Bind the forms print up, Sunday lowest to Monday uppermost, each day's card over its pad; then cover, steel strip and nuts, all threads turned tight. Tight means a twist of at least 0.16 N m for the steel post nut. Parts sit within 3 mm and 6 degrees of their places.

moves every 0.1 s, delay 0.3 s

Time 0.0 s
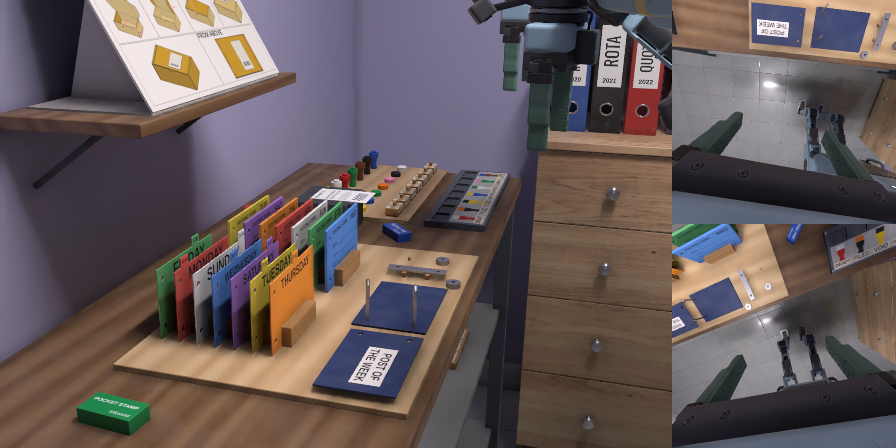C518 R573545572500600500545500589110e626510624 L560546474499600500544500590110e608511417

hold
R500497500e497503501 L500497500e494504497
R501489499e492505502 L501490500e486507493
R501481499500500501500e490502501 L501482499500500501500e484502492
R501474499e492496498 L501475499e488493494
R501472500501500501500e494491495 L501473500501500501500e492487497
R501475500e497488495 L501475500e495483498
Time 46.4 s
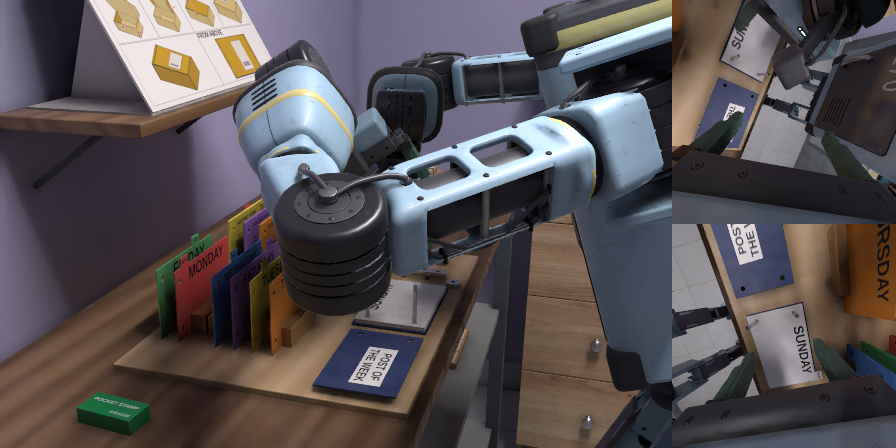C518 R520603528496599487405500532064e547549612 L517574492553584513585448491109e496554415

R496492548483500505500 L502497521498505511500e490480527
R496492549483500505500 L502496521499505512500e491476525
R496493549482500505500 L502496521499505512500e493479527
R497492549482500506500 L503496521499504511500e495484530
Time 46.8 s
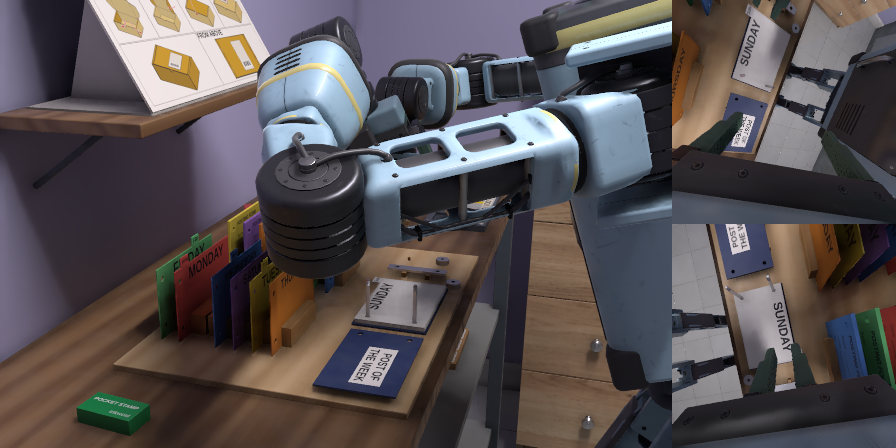C518 R518599549487591461405500532017e574551635 L518573501538592508592463485109e492548427

R495491548483500506500 L502495521499504511500e496479528
R493493546484500505500 L502496521499505511500e498473528
R481495539488499504500 L502496521498505512500e499476529
R469497531493499503500 L502495521499505511500e501481529
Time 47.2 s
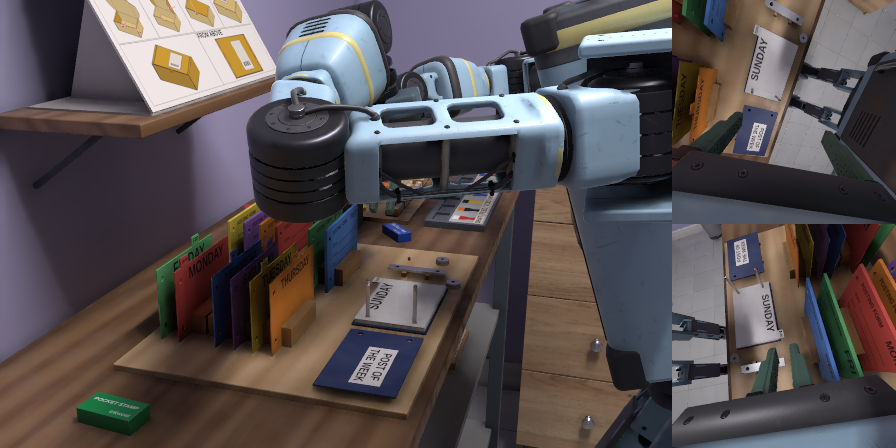C518 R517596571479576439405500532017e597552643 L519571511522598504596480478109e489539439

R459501523 L501497517499504509500e502484523
R452501520 L500497512499503507500e503483517
R451502518 L500498506
R451503518 L500500502500500501500
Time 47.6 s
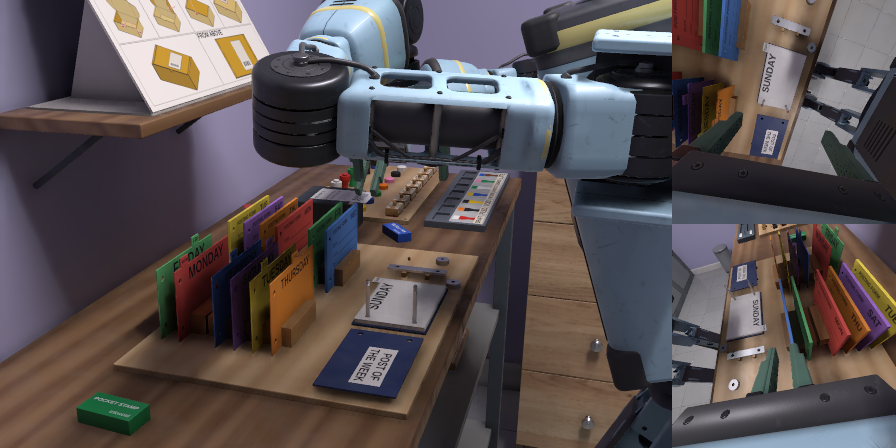C518 R508594588476564427405500531017e594555642 L520569520505600501596495471109e490530451

R453503516
R459504512
R473505505
R486506498
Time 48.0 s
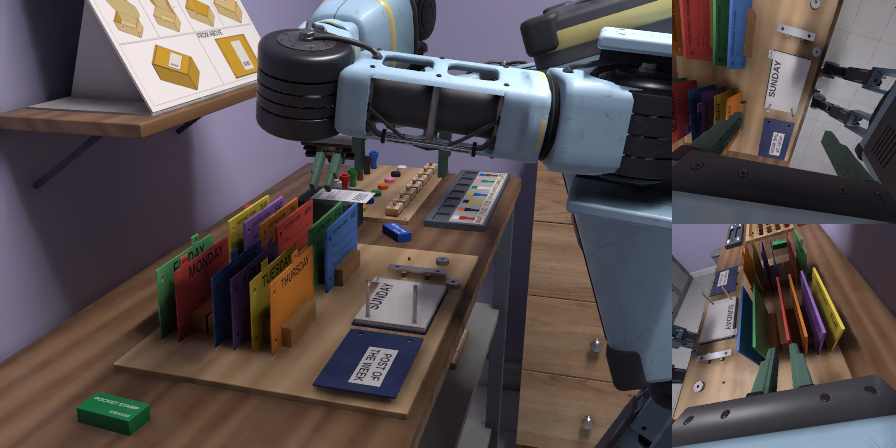C518 R487595597476564427405500531017e574557633 L520568522500600500595500470109e490527454

R494504497
R498502498
hold
hold
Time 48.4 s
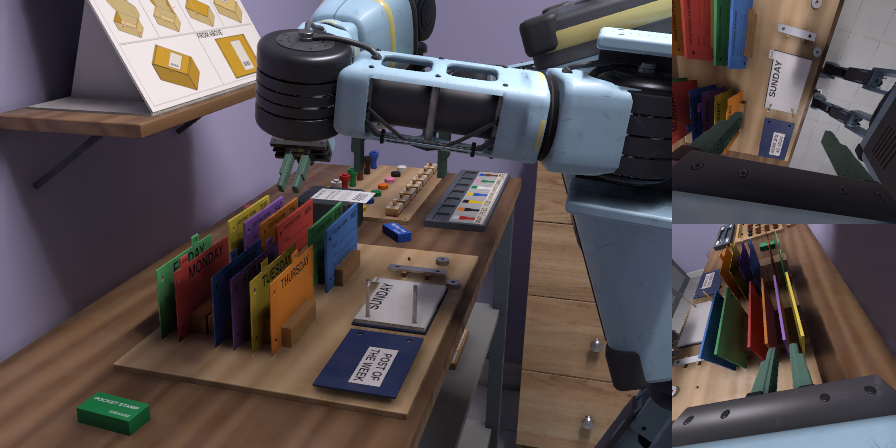C518 R476597598476564427405500531017e565557628 L520568522500600500595500470109e490527453

hold
R498506494
R495512487e495502495
R493517481
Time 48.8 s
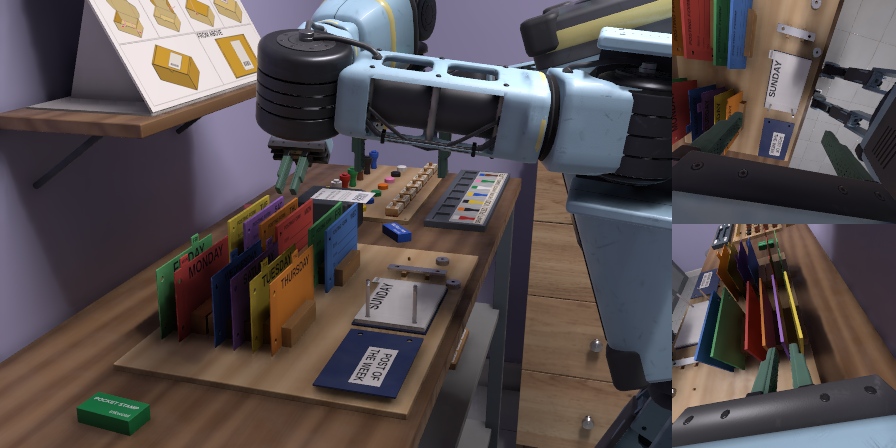C518 R476597598476565428405500531017e565558628 L520568522500600500595500470109e490527453

R492517481501501500500
R495515485
R497507492
R499502497
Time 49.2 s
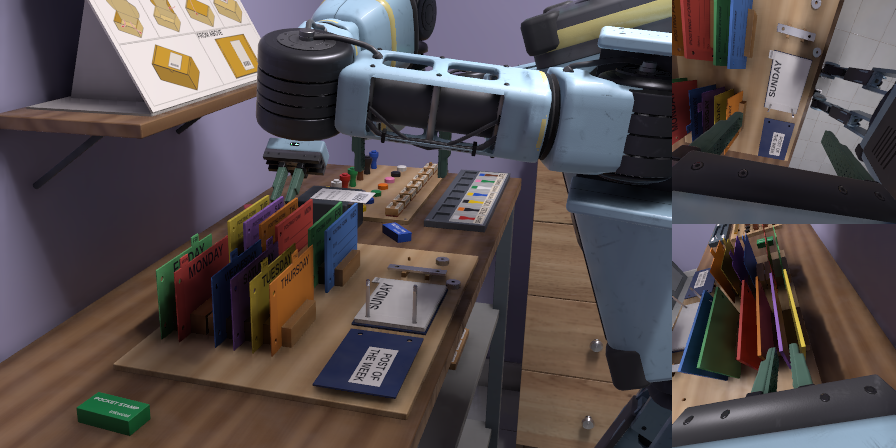C518 R473605590476565428405500532017e563560625 L520568522500600500595500470109e490527453

R500501499
hold
R500500500500500500483
hold
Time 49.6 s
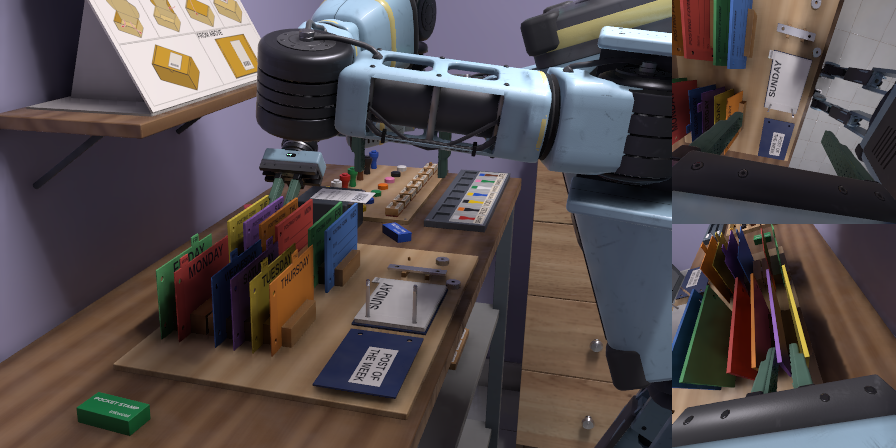C518 R473606589476565428405500532017e562561624 L520568522500600500595500470109e490527453

hold
hold
R500497501
R500485503
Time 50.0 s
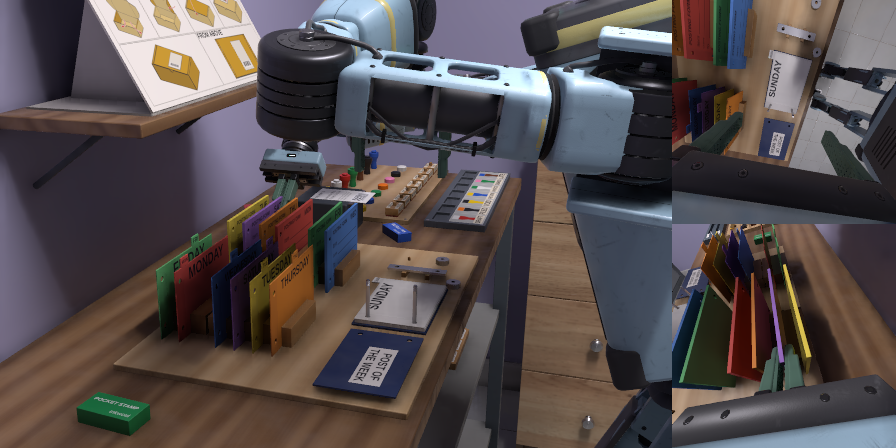C518 R473606589476565428405500532005e562561624 L521568522500600500595500470109e490527453

R501472506
R502468507
R502472506
R501484503
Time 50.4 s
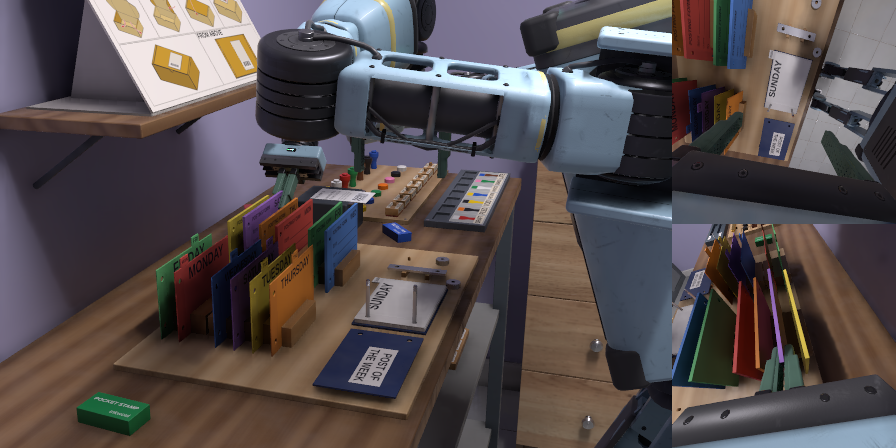C518 R473598591476566428405500532004e563558625 L520568522500600500595500470109e490527453

R500495501
hold
hold
R500499500
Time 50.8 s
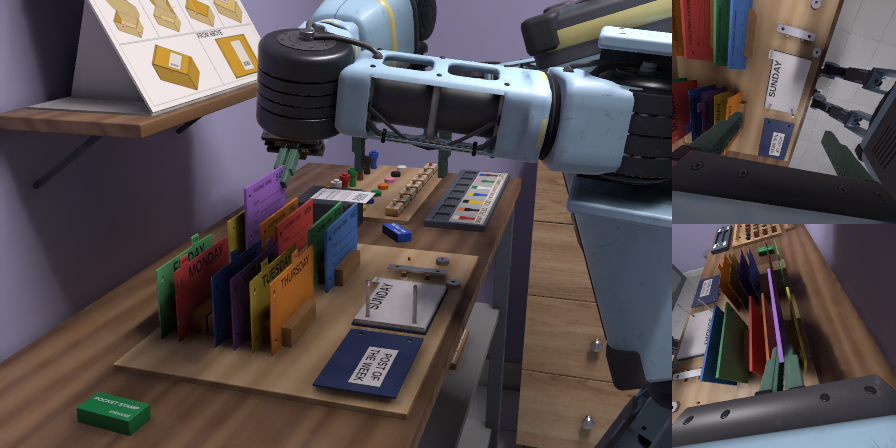C518 R474592592476566429405500532004e564555627 L520568522500600500595500470109e490527453

hold
hold
hold
R502494507e502493504
R505487516
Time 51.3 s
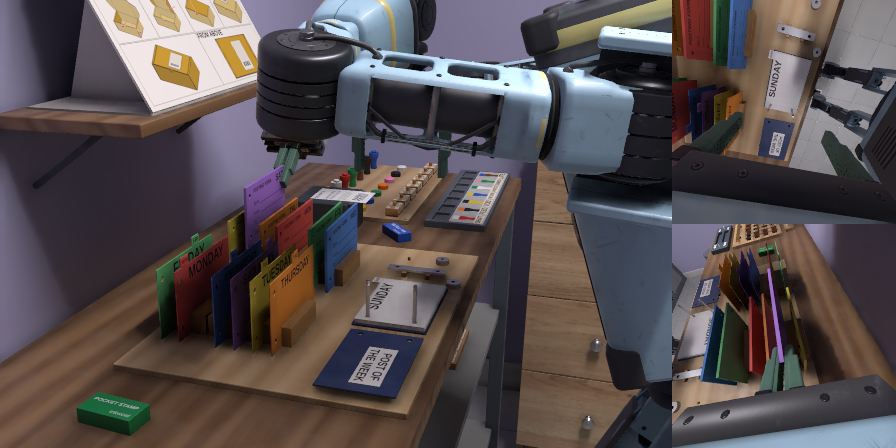C518 R474592592476566428405500532004e564555627 L520568522500600500595500470109e490527453

R509478528
R512472535
R513470537499500499500
R513472534499500498500
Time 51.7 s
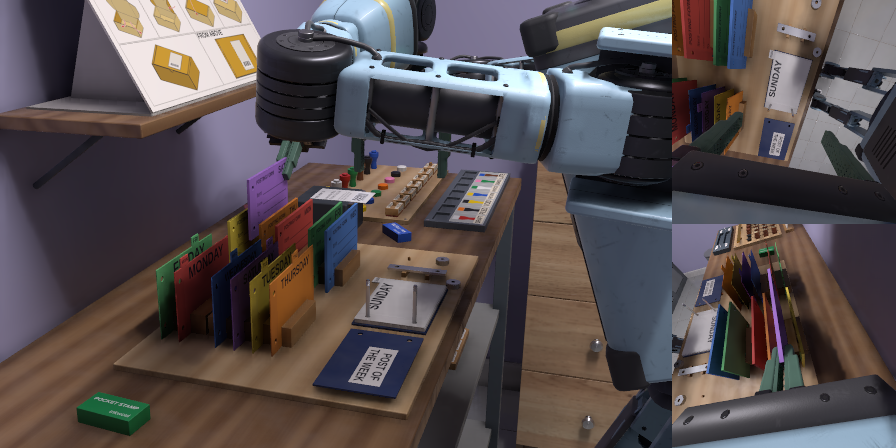C518 R476587599476566428405500532004e566552630 L520568522500600500595500470109e490527453

R517480521498500494500
R522490506497500489500
R525498494496500486500e509496506
R527501487495499484500
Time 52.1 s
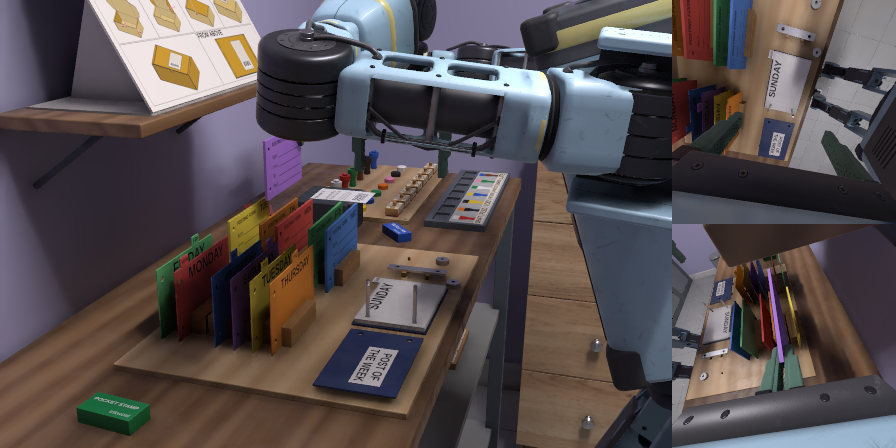C518 R483575612478565427405505532004e569546632 L520568522500600500595500470109e490527453

R528502484494499482500
R528504484494500482500
R528503485494500482500
R528502485494500482500
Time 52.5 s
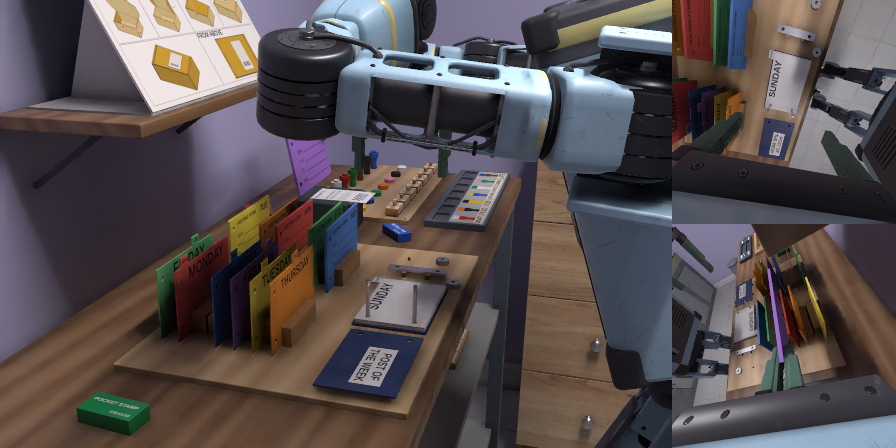C518 R494575607494563422409529531004e573546635 L521568522500600500595500470109e490527453

R528502484494499482500
R527501484494499483500e510502505
R527501485494500483500
R527501485494500482500
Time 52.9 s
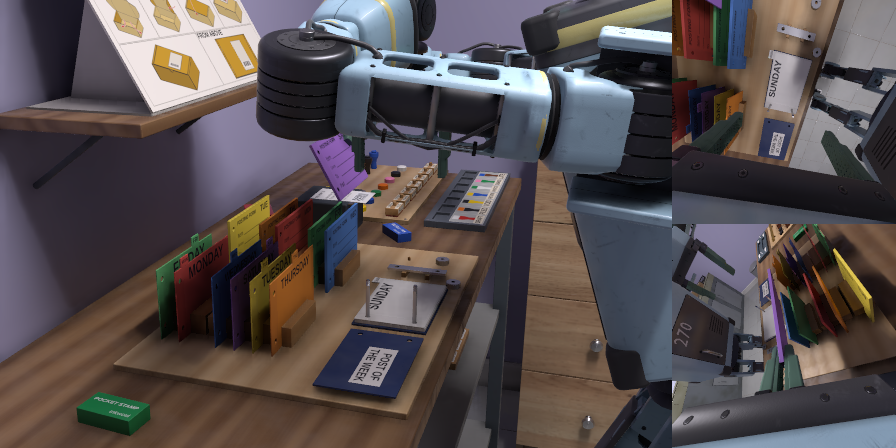C518 R507576600510555417421555527004e577549637 L520568522500600500595500470109e490527453

R524501481494500482500
R519501476494500483500
R513501469494499483500
R508500463494499482500
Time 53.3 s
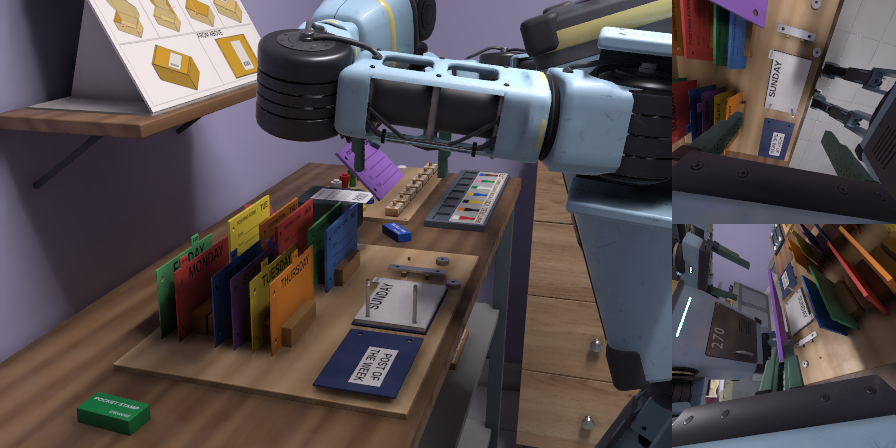C518 R519576591524541412441579520004e582551639 L521568522500600500595500470109e490527453

R505500459495500482500e490507494
R504500459495500483500
R504500459494500483500e491517491
R505501460494500483500e493526488
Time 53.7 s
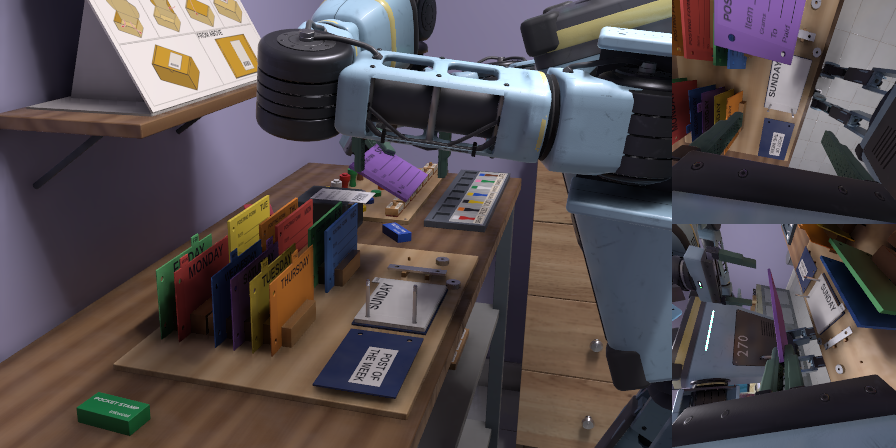C518 R522577574534525409465593512004e580555637 L520568522500600500595500470109e490527453

R504500461494500483500e494530486
R504499462494500484500e495530484
R503500471496500488500e497526486
R501500482497500492500e499519490
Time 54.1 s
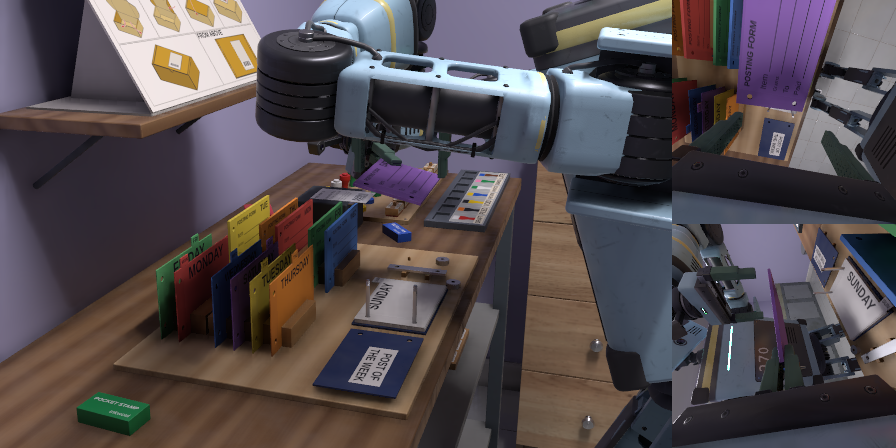C518 R523577559538509408487599505004e576565632 L520568522500600500595500470109e490527453

R501500492e500510495
Re501503498
R500500500500501500500
hold
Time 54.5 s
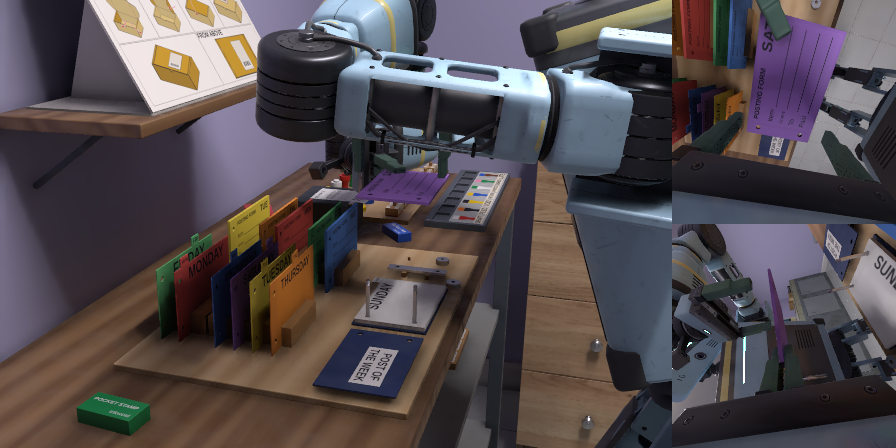C518 R524577549539500408500600500004e575573627 L520568522500600500595500470109e490528453

hold
hold
L500505501
L500511502
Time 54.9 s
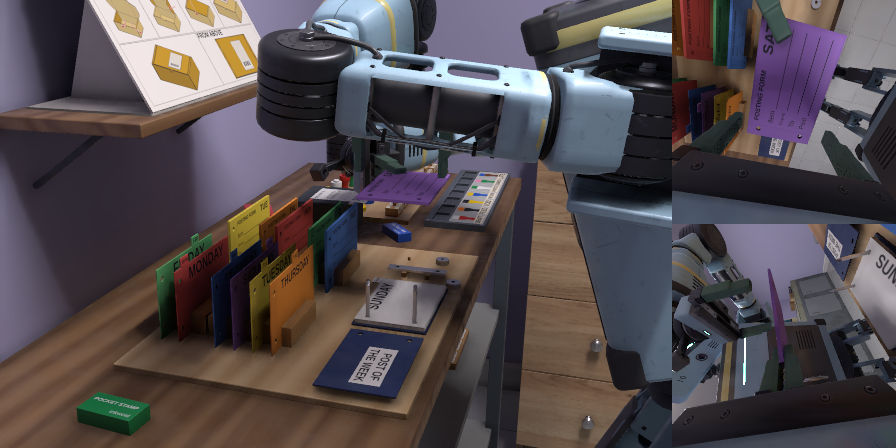C518 R524577549538500407500600500004e575573627 L520568522500600500595500470109e490527453

L500515502
L500515501500499500500
L500514500
R500499500 L500512500
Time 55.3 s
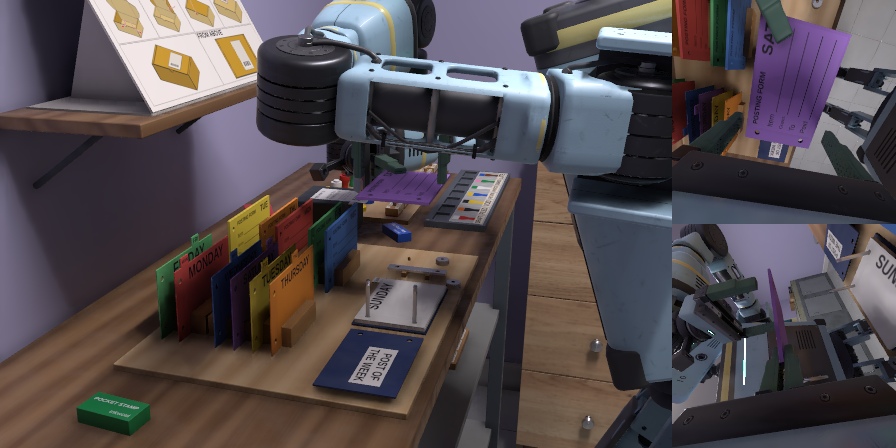C518 R524577549538500407500600500004e575573627 L520572523500600500595500470109e490530454

L500507500
hold
hold
L500500500500500500485
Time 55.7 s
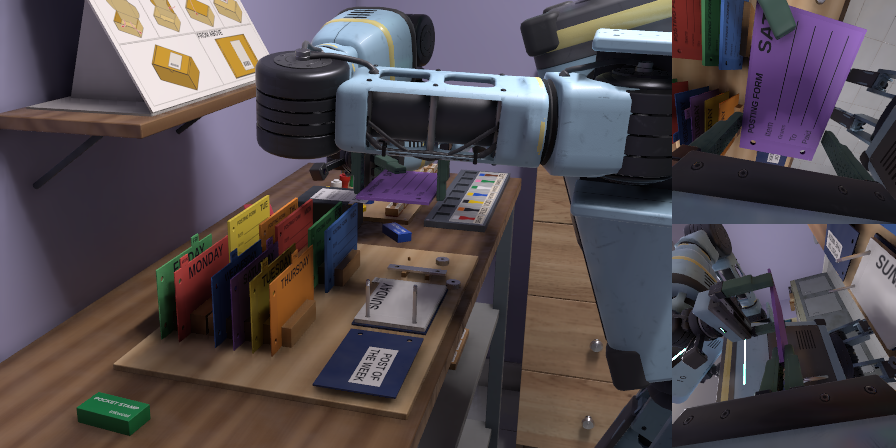C518 R524577549538500407500600500004e575573627 L520577523500600500596500471109e490533454

hold
hold
hold
R499500500500500500518
hold
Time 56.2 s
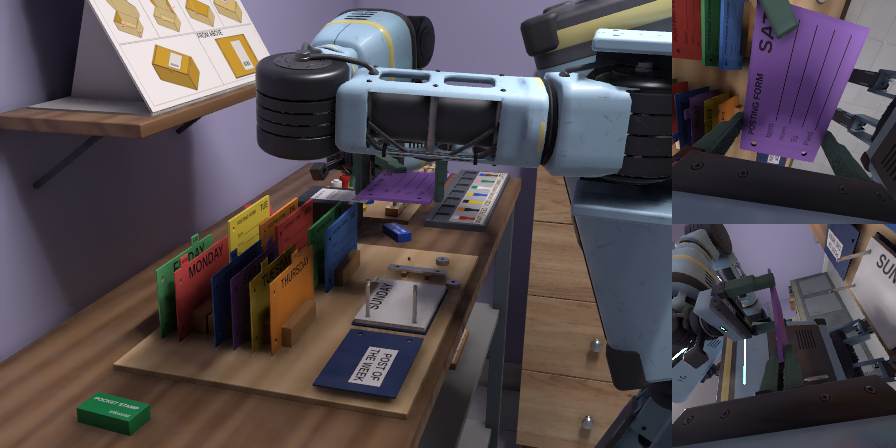C518 R524577549538500408500600500004e575573627 L520577523500600500596500471104e490533454

hold
hold
R500500502
R496500510e501503499
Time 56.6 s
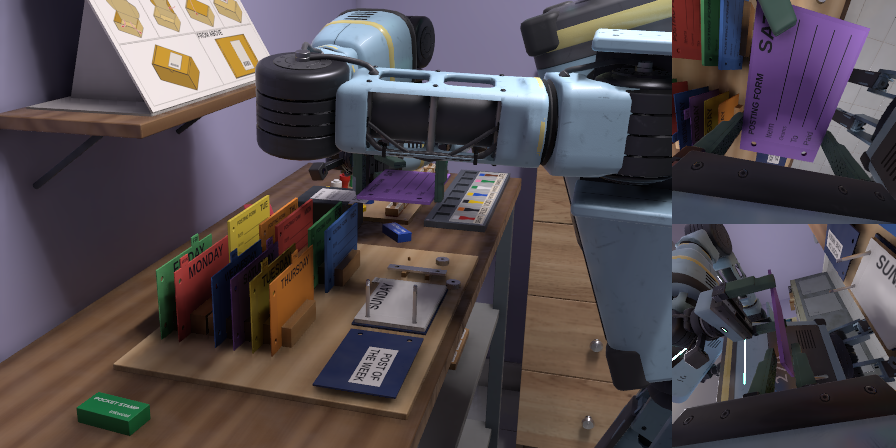C518 R524577549538500408500600500022e575573627 L520578523500600500596500471104e490533454

R493501519e500505498 L500501500
R494502526502499502500e500500501 L500506500
R500501530504497504500e502492506 L500514500
R514499525507495508500e509487512 L501529500501501500500
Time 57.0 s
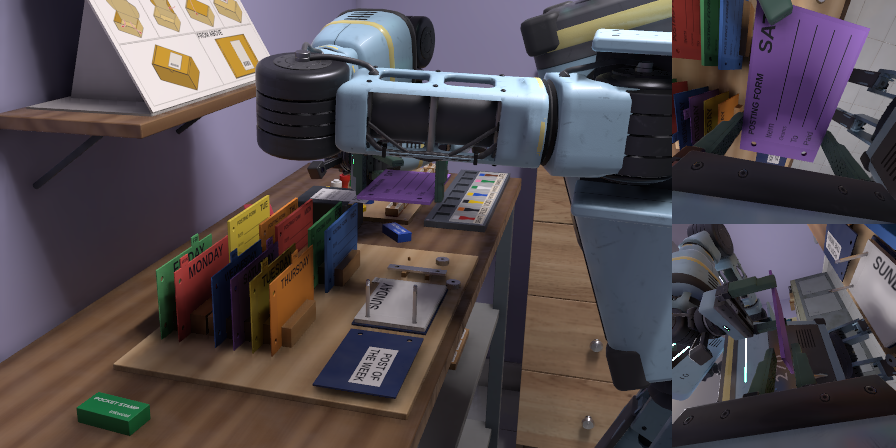C518 R523577554538500408500600500022e575574627 L520578523500600500596500471104e490533454

R528500517510494511500 L501543500
R534500512511493512500 L501546500
R532499511511493512500 L501542500
R524499509508495509500 L501530500
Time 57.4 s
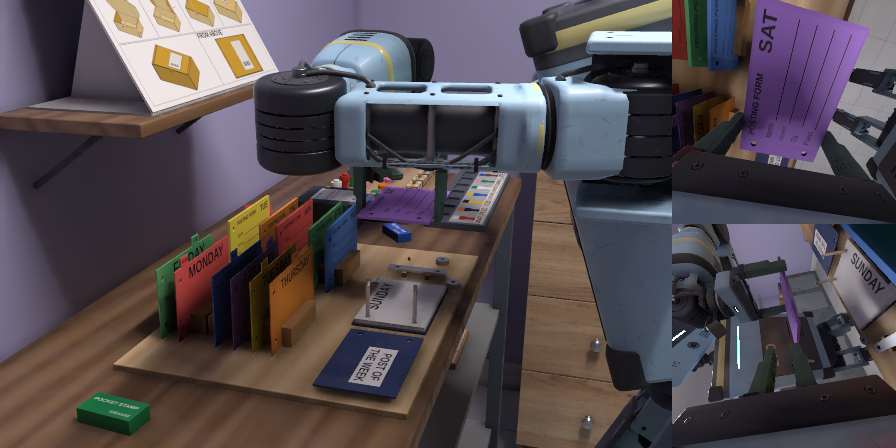C518 R528577564543514411489599510022e579570631 L520590523500600500595500470104e490540453

R515500506505497506500 L500517500
R507500503 L500508500
R502500501501499501500
hold
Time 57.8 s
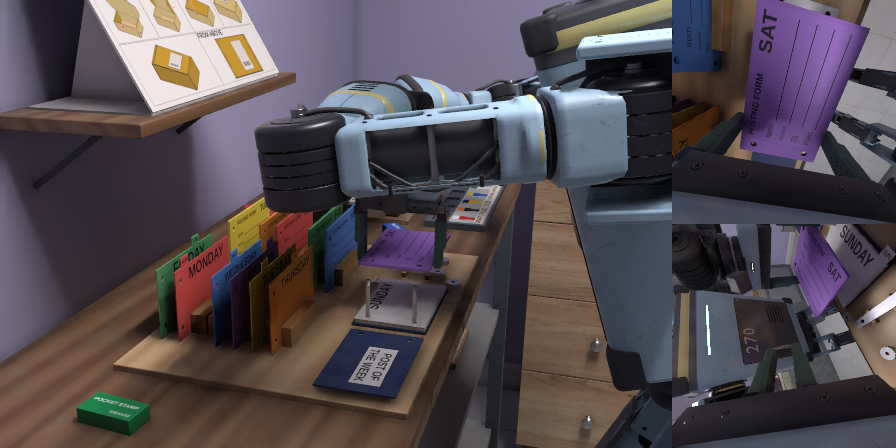C518 R539577568547531417474594521022e587565637 L521604523500600500595500470104e490548453

hold
hold
hold
hold
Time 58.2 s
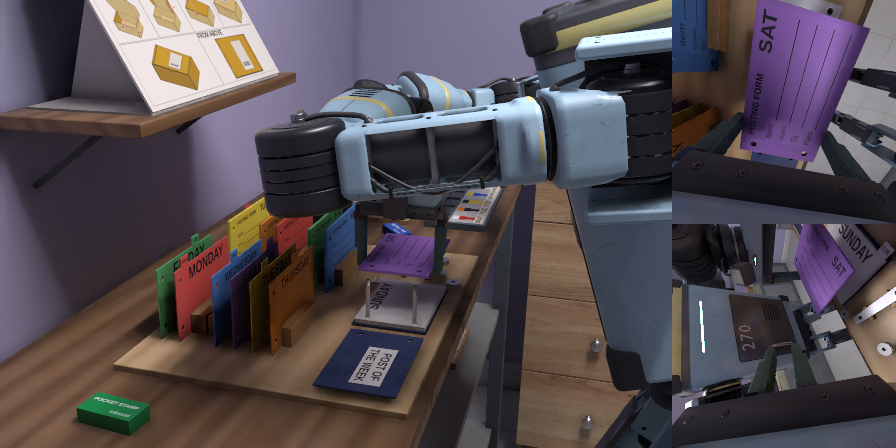C518 R540577568547532418473594522022e587565637 L521605523500600500595500470104e490549453

L498500494
L496502488
L496504489500501499500
L498506494
L499507498
L500507500e500500500
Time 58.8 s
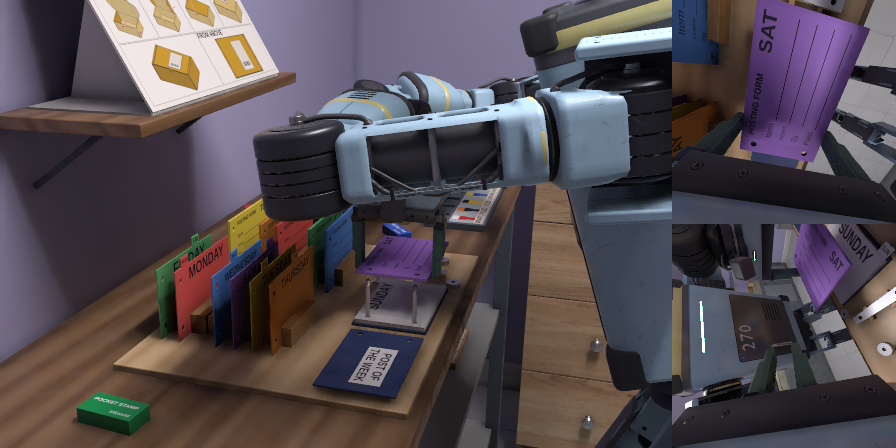C518 R540577568547532418473594522022e587565637 L519606519500600500595500469104e490549448

L500505500
L500503500
hold
hold
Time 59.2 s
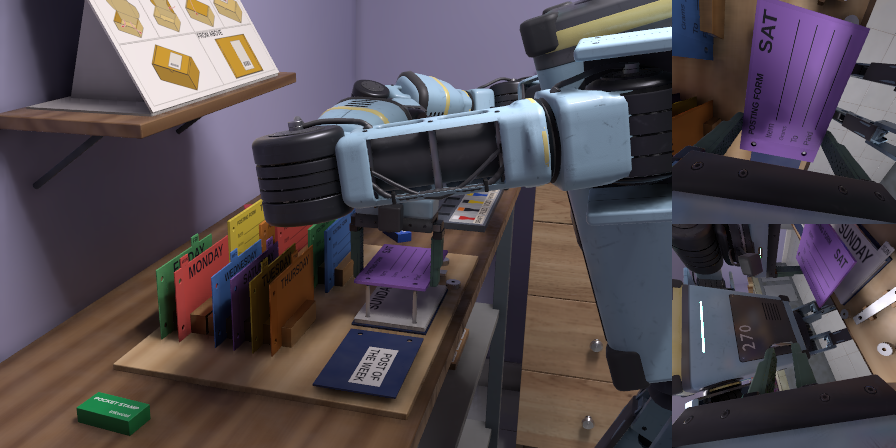C518 R540577568547532418473594522022e587565637 L519608519500600500595500469104e490550448

hold
R500500499502499502540 L500509500
R500500498504498504540 L500519500
R501499498506496506540 L500524500
R502499498507495508540 L500523500
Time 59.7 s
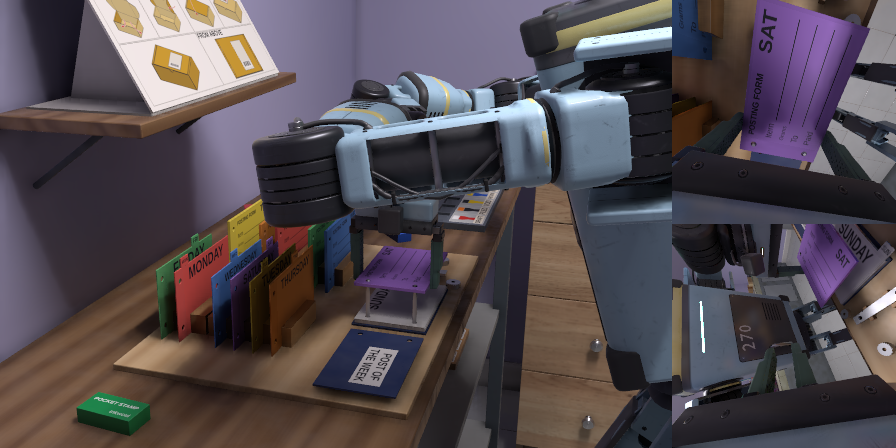C518 R540577568547533418473594522024e587564637 L519609519500600500595500469104e490551448

R503499498508495509540 L501516500
R503500498508495509536 L501508500500500500510
R502499498508495510500
R502499498509495510500
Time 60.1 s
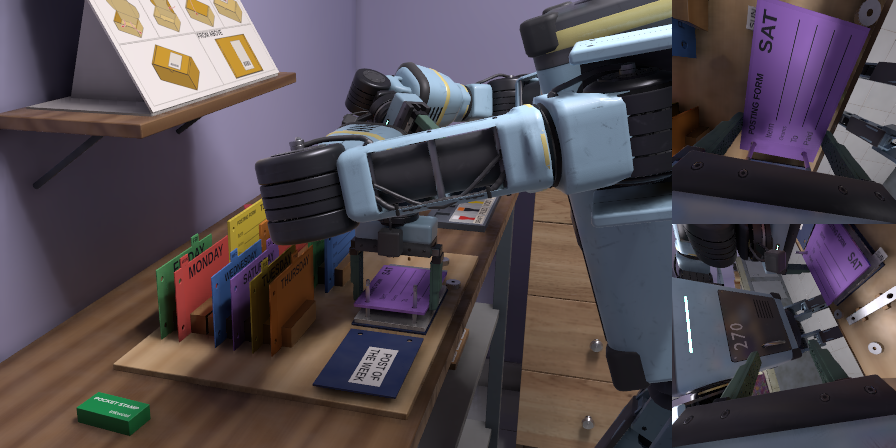C518 R540577567548545425462588529081e584562637 L519619519500600500595499469104e491556448

R502499498509495509500
R502499498508495509500 L499498500
R502499498508495509500e495489500 L499490500
R502498498508495509500 L500479500
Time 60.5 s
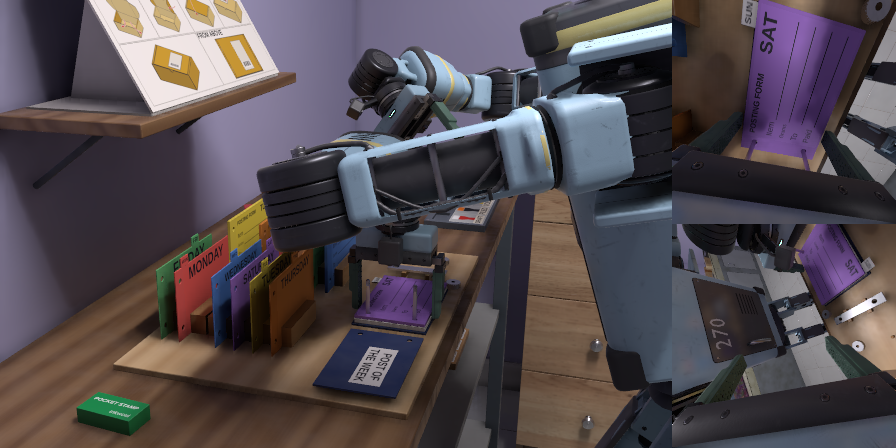C518 R541576566546562436447577536110e582559637 L519621519501600500595499469110e492557448

R501498497508495509500 L499466499501500500500
R499499494509495509500 L496460496503500499460
R495498487509495510500 L488468488507500498460
R491497479508495510500 L481481480512500496460
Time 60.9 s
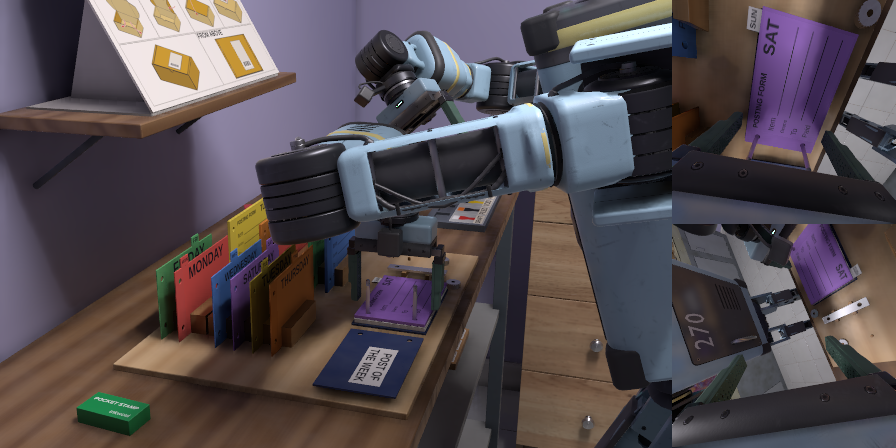C518 R542576565541575448435564541110e580555637 L519614519501600500595500469110e491552447

R488496474508495509500 L475489475516500495460
R487496472509495509500 L473492473517500494460
R487496472509495509500 L473493473518500494460e522501434
R487496472508495509500e469480478 L473493474518500494468
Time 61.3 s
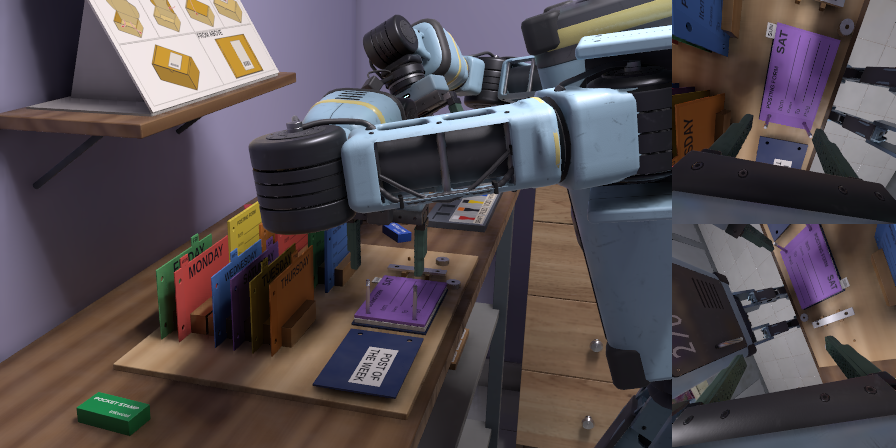C518 R539575559532586462423548543110e569552631 L513601513505599514595500469069e492549427

R487496472508495509500e472472478 L474492474518500495500
R487494472508495510500e473475474 L473491473518500495500
R487496472508495509500e473483471 L473493472517500494500
R487495472508494509500e476477470 L472492473517500494500
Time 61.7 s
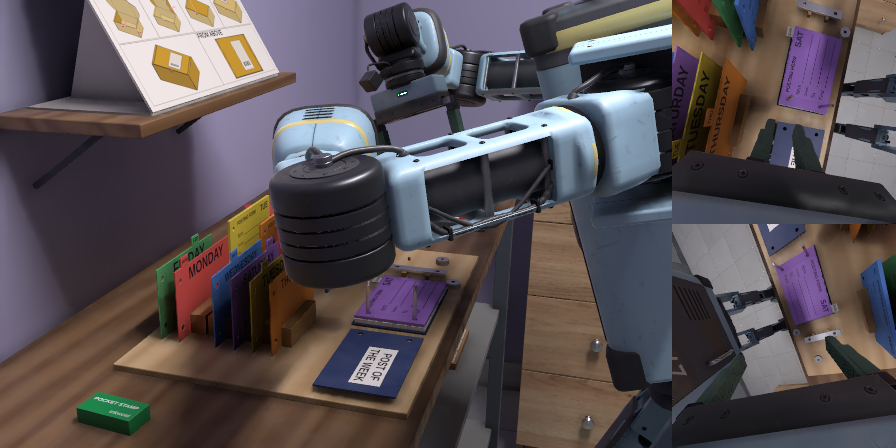C518 R533573546523594476415531542110e555544622 L501598501514591540595499469015e503549400

R486495473508495510500e480470471 L472492474517501495500
R487495473508495510500e482473469 L470492477516501496500
R489497478507496507500 L464497486511500496500
R491496484505497505500 L457500496507500498500
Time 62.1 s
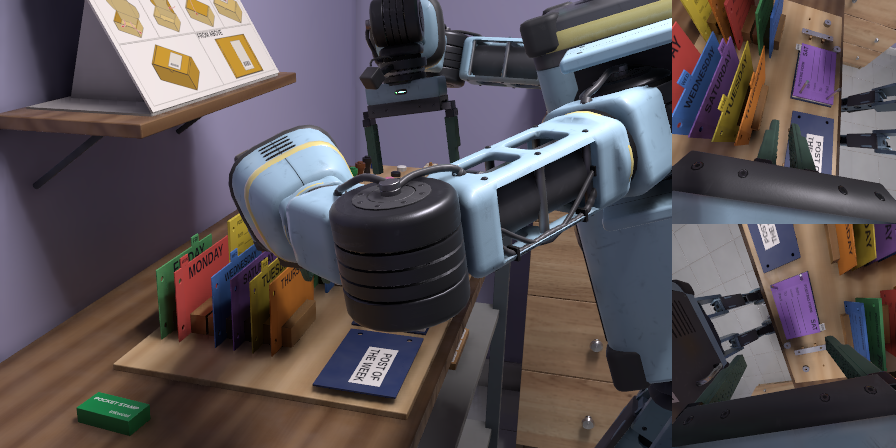C518 R527571534510599490408513537110e544533608 L488594489521575562595499469015e514550386

R495498492502498503500 L455504505
L458505508
L472505510
L487507509
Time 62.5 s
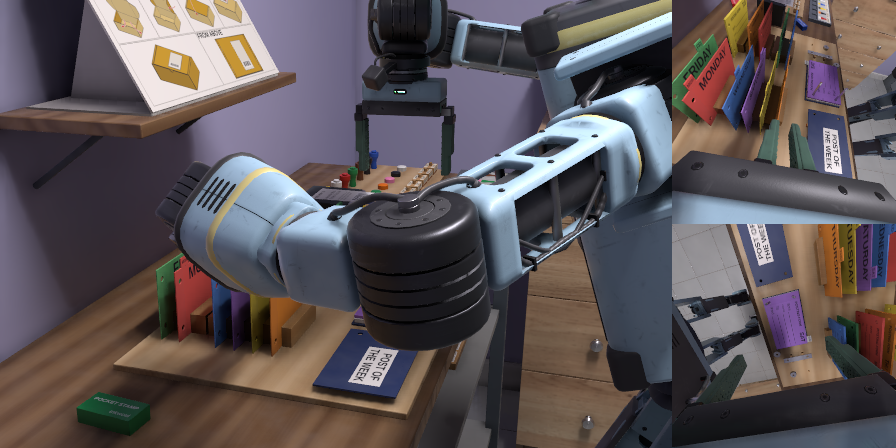C518 R522569525501600500405501532110e539528599 L471593483524564573595500468015e510554391

L496505505
L500502502
hold
hold
